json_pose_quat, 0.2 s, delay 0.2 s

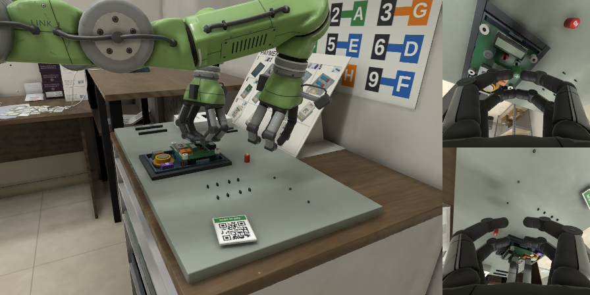R 593 -211 964, -11 16 -98, -84 -55 0, 21, tips 18 -19 130, 18 18 130, -18 19 131, -18 -19 131. L 487 -80 936, -16 -11 -98, 54 -84 0, 9, tips 18 13 130, 18 -12 131, -18 -6 130, -18 6 131. Base. Camera 272 -703 1184, 37 85 -36, 92 -40 1
{"right": {"position": [0.593, -0.211, 0.964], "rotation": [0.046, -0.876, 0.472, 0.087], "gripper": 0.021, "thumb": [0.018, -0.019, 0.130], "index": [0.018, 0.018, 0.130], "middle": [-0.018, 0.019, 0.131], "ring": [-0.018, -0.019, 0.131]}, "left": {"position": [0.487, -0.080, 0.936], "rotation": [0.028, 0.954, 0.282, -0.093], "gripper": 0.009, "thumb": [0.018, 0.013, 0.130], "index": [0.018, -0.012, 0.131], "middle": [-0.018, -0.006, 0.130], "ring": [-0.018, 0.006, 0.131]}, "base": [0.000, 0.000, 0.000]}

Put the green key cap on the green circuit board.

{"right": {"position": [0.593, -0.210, 0.964], "thumb": [0.018, -0.019, 0.131]}, "left": {"position": [0.487, -0.080, 0.928], "rotation": [0.024, 0.953, 0.286, -0.094], "gripper": 0.000, "thumb": [0.018, 0.006, 0.127], "index": [0.018, -0.001, 0.125], "middle": [-0.018, 0.005, 0.123], "ring": [-0.018, -0.005, 0.124]}}
